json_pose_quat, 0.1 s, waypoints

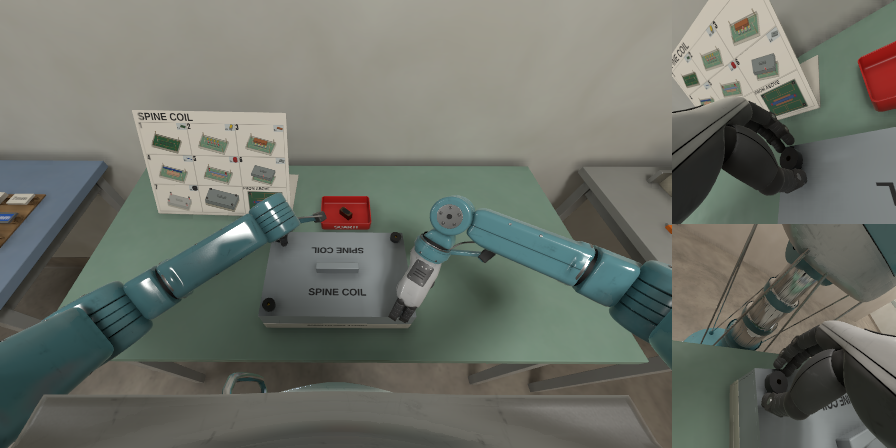R 307 -150 103, 1 1 -100, -78 62 0, 34, tips 15 23 124, 24 71 126, 7 71 126. L 486 144 104, 0 -1 -100, -86 -50 1, 34, tips 15 -22 125, 24 -71 126, 6 -71 125. Base. Head 0 53. Camera 101 0 668, 60 0 -80, 0 -100 0
{"right": {"position": [0.307, -0.150, 0.103], "rotation": [0.005, -0.435, 0.900, 0.000], "gripper": 0.034, "thumb": [0.015, 0.023, 0.124], "index": [0.024, 0.071, 0.126], "middle": [0.007, 0.071, 0.126]}, "left": {"position": [0.486, 0.144, 0.104], "rotation": [0.005, 0.867, -0.498, 0.002], "gripper": 0.034, "thumb": [0.015, -0.022, 0.125], "index": [0.024, -0.071, 0.126], "middle": [0.006, -0.071, 0.125]}, "base": [0.000, 0.000, 0.000], "head": [0.001, 0.932]}

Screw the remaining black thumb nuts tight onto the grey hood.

{"right": {"position": [0.307, -0.150, 0.104], "rotation": [-0.001, -0.591, 0.807, -0.001], "index": [0.024, 0.072, 0.126]}, "left": {"position": [0.485, 0.144, 0.102], "rotation": [-0.001, 0.941, -0.338, -0.002], "gripper": 0.035, "thumb": [0.016, -0.021, 0.125], "index": [0.024, -0.072, 0.126]}, "head": [-0.011, 0.938]}
